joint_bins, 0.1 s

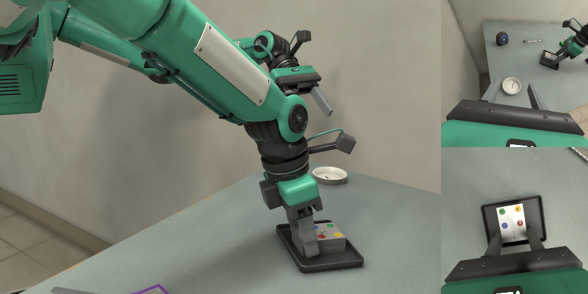R joints -39 112 6 105 -92 39 34, 523 -539 20, 26 -3 -96, -8 -100 1, 50. L joints 64 0 -62 68 -103 50 -27, 683 -237 134, 18 -82 -54, -98 -21 0, 60. Torso joints 582. Camera 209 -1146 408, 26 91 -33, 96 -28 0

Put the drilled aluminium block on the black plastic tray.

128 128 128 127 129 128 127 92 128 128 128 129 128 128 128 139 128
